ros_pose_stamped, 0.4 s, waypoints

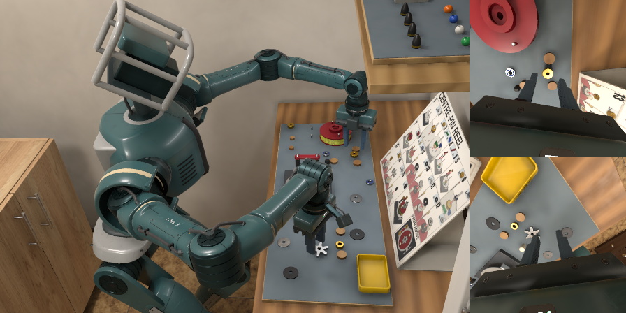R 445 -177 104, 0 0 -100, -51 -86 0, 33. L 564 271 64, -1 -1 -100, 94 -35 0, 41. Base. Camera 452 -965 976, -17 78 -60, 99 13 -11
right_pose: {position: {x: 0.4453, y: -0.1768, z: 0.1038}, orientation: {x: -0.965, y: 0.262, z: -0.002, w: 0.001}}
right_gripper: {position: 0.0328}
left_pose: {position: {x: 0.5637, y: 0.2711, z: 0.0636}, orientation: {x: 0.820, y: 0.572, z: -0.005, w: 0.003}}
left_gripper: {position: 0.0408}
base: {forward: 0.0000, left: 0.0000, turn_left: 0.000}

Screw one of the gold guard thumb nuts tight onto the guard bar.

right_pose: {position: {x: 0.4455, y: -0.1769, z: 0.1037}, orientation: {x: -0.965, y: 0.262, z: -0.002, w: 0.001}}
left_pose: {position: {x: 0.5639, y: 0.2721, z: 0.0284}, orientation: {x: 0.820, y: 0.573, z: -0.005, w: 0.003}}
base: {forward: -0.0002, left: -0.0002, turn_left: 0.000}
